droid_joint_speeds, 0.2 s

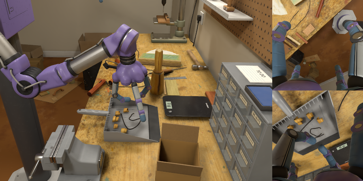R joints 24 5 96 71 -149 50, 610 -272 892, 11 7 -99, 96 23 12, 16, tips 0 -19 162, 136 0 166, 0 16 161, -140 0 163. L joints -1 137 118 156 -81 133, 444 406 1199, 0 0 -100, 0 -100 0, 195, tips 0 110 179, 110 0 179, 0 -110 179, -110 0 179. Camera 589 -1101 1411, 3 87 -50, 100 -3 1

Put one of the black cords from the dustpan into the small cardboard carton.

[0.12, -0.31, -0.33, -0.15, -0.50, 0.16, 0.92, 0.000, 0.000, 0.005, 0.009, 0.000, -0.003, 0.000, 0.008, 0.005, -0.008, 0.000, -0.006, 0.00, 0.00, 0.00, 0.00, 0.00, 0.00, 0.00, 0.000, 0.000, 0.000, 0.000, 0.000, 0.000, 0.000, 0.000, 0.000, 0.000, 0.000, 0.000]
